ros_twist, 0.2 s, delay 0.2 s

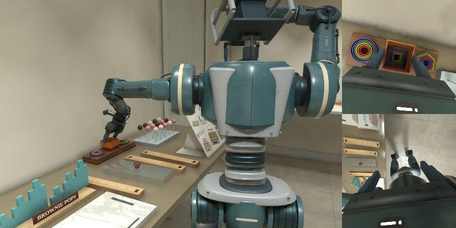R 288 2 501, 0 0 -100, 0 -100 0, 110. L 459 688 86, 17 50 -85, 95 -32 0, 75. Base. Camera -854 98 527, 96 17 -21, 17 -98 -2

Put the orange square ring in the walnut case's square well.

right_twist: {linear: {x: 0.000, y: 0.000, z: 0.000}, angular: {x: 0.00, y: 0.00, z: 0.00}}
right_gripper: {position: 0.110}
left_twist: {linear: {x: 0.001, y: 0.001, z: -0.021}, angular: {x: 0.01, y: -0.02, z: 0.02}}
left_gripper: {position: 0.071}
cmd_vel: {linear: {x: 0.000, y: 0.000}, angular: {z: 0.00}}
